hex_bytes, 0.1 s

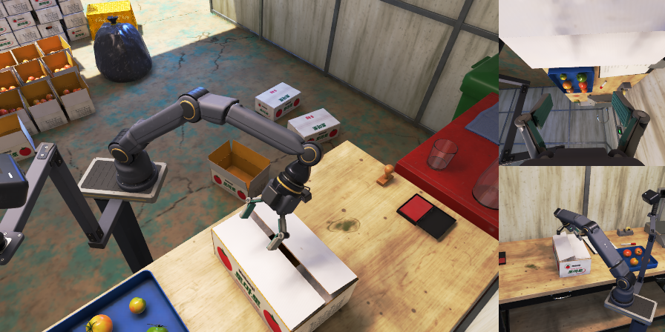R 13 689 452, -51 78 -37, 59 0 -81, 96. Camera 925, 0 72 70, 100 0 0

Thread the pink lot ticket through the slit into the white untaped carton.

7AE7CB7DF80080080000C
